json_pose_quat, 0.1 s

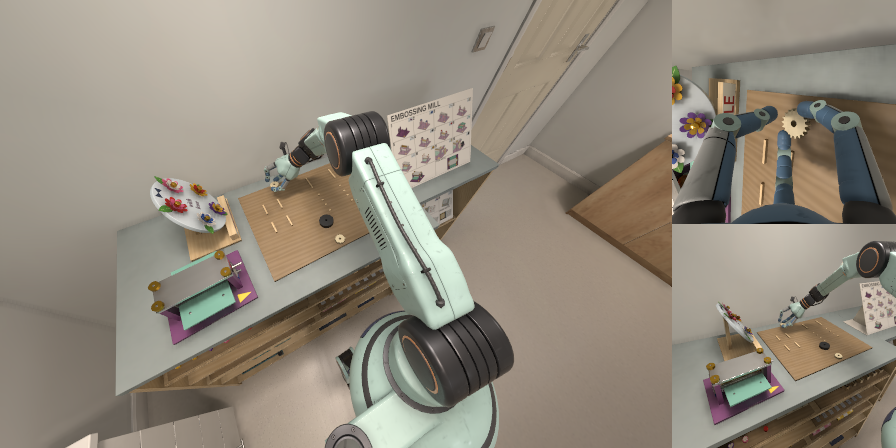R 718 96 57, 36 61 -71, -35 -62 -70, 31, tips 0 -17 147, 23 13 148, -23 14 148. Base. Camera 33 176 691, 50 -27 -82, -47 -88 0
{"arm": {"position": [0.718, 0.096, 0.057], "rotation": [0.367, -0.893, 0.239, -0.101], "gripper": 0.031, "thumb": [0.000, -0.017, 0.147], "index": [0.023, 0.013, 0.148], "middle": [-0.023, 0.014, 0.148]}, "base": [0.000, 0.000, 0.000]}

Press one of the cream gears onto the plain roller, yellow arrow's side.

{"arm": {"position": [0.719, 0.097, 0.074], "rotation": [0.367, -0.893, 0.239, -0.100], "gripper": 0.027, "thumb": [0.000, -0.018, 0.147], "index": [0.021, 0.012, 0.148], "middle": [-0.020, 0.013, 0.148]}}
